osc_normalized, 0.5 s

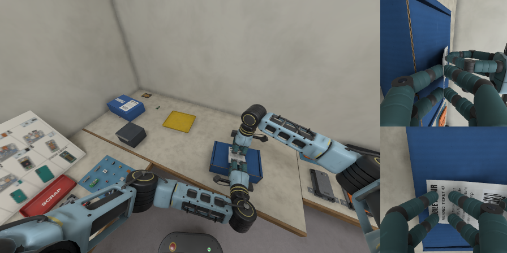R 494 -210 97, 0 0 -100, -97 23 0, 12, tips 19 -15 131, 19 14 131, -19 14 131, -19 -14 131. L 414 -188 104, 92 -21 -34, 33 -8 94, 0, tips 19 6 130, 19 -6 130, -19 -5 130, -19 6 130. Base. Head 3 46. Camera 134 2 622, 69 4 -72, 5 -100 0

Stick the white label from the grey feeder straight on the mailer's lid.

[-0.008, 0.003, -0.067, 0.000, 0.000, 0.000, 0.76, 0.000, 0.000, 0.000, 0.000, 0.000, 0.000, 0.000, 0.000, 0.000, 0.000, 0.000, 0.000, 0.000, 0.000, 0.000, 0.000, 0.000, 0.000, 1.00, 0.000, 0.000, 0.000, 0.000, 0.000, 0.000, 0.000, 0.000, 0.000, 0.000, 0.000, 0.000, 0.000, 0.000, 0.000, 0.000, 0.000]
